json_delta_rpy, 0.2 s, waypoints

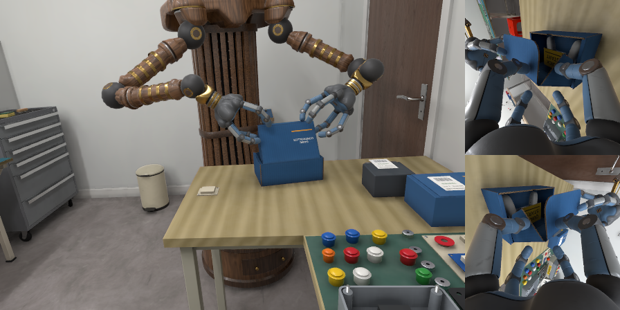R 587 -179 192, 32 72 -61, 77 17 61, 76, tips 0 -48 179, 48 0 179, 0 48 179, -47 0 179. L 650 6 191, -18 -77 -61, -51 61 -61, 75, tips 0 47 179, 47 -1 179, 0 -48 179, -48 0 179. Base. Camera 1510 -674 440, -88 36 -31, 40 91 -8

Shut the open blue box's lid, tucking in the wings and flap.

{"right": {"position": {"x": -13.3, "y": 7.1, "z": -23.3}, "rotation": {"roll": -2.8, "pitch": -6.8, "yaw": 0.2}, "thumb": {"thumb_x": 0.0, "thumb_y": -0.9, "thumb_z": 0.0}, "index": {"index_x": -0.3, "index_y": -0.2, "index_z": 0.0}, "middle": {"middle_x": 0.0, "middle_y": -0.2, "middle_z": -0.1}, "ring": {"ring_x": -0.1, "ring_y": 0.0, "ring_z": -0.1}}, "left": {"position": {"x": -13.4, "y": 7.1, "z": -28.6}, "rotation": {"roll": -2.4, "pitch": -6.7, "yaw": 0.1}, "grip": 0.39, "thumb": {"thumb_x": 0.0, "thumb_y": 0.6, "thumb_z": -0.4}, "index": {"index_x": -1.3, "index_y": 1.8, "index_z": -0.2}, "middle": {"middle_x": 0.0, "middle_y": 0.1, "middle_z": 0.1}, "ring": {"ring_x": 0.1, "ring_y": -0.1, "ring_z": 0.1}}, "base": {"forward": -0.2, "left": 0.0, "turn_left": 0.0}}
